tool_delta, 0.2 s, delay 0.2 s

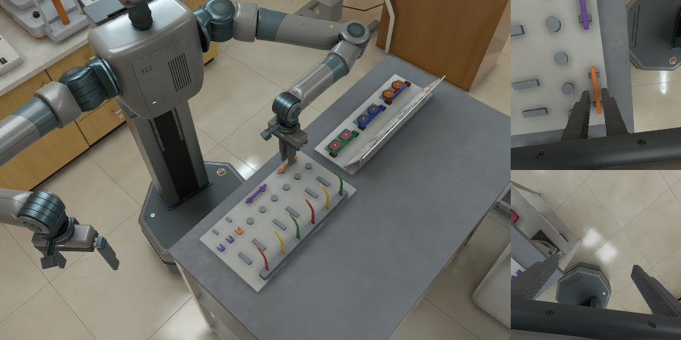R -491 1051 479, 0 100 0, -100 0 6, 128. L 27 1265 940, 0 100 0, -72 0 69, 20. Base. Camera 1316, -5 81 58, 100 7 0

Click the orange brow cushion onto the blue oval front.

R500500500 L500501519500500500500 B500500500
